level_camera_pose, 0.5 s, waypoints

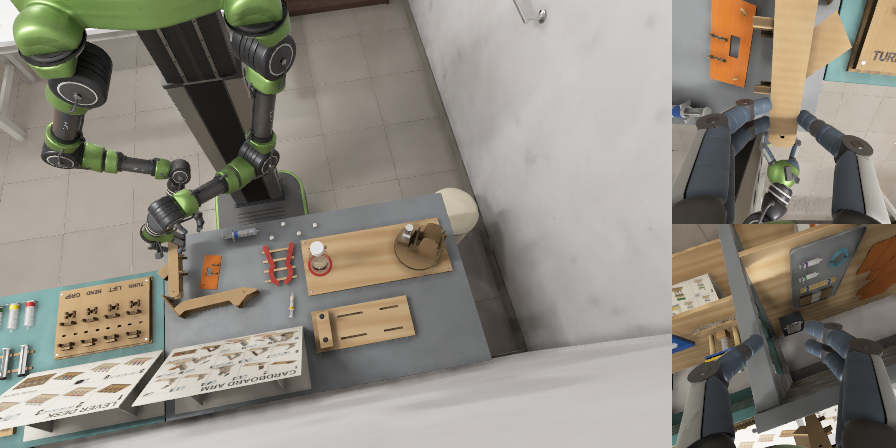R -578 1381 529, 29 73 -62, 96 -26 13, 45, tips 0 -32 146, 12 31 147, -12 31 147. L -552 1189 388, -1 100 -8, -99 -2 -17, 25, tips 0 22 144, 12 -21 146, -12 -20 146. Base. Camera 2096, -1 93 37, 100 1 0
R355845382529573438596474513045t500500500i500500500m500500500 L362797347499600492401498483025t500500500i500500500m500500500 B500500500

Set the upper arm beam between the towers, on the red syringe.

R356845382529573438596474513045 L362806353501600500402501482011t500474489i500524490m500524490
